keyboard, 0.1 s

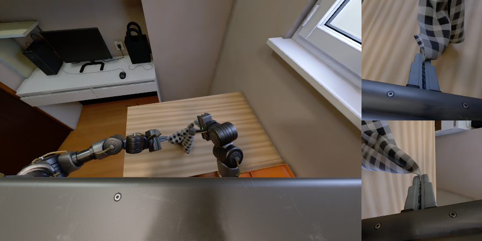R 84 530 319, -31 69 65, -27 -72 64, 2. L -90 661 287, 57 70 43, 27 34 -90, 2. Base. Head 0 58. Camera 844, 0 85 53, 100 0 0

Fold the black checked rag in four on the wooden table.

R> d5 r2 w4 e1 z2 L> a1 r13 w3 i2 q1 j1 z2
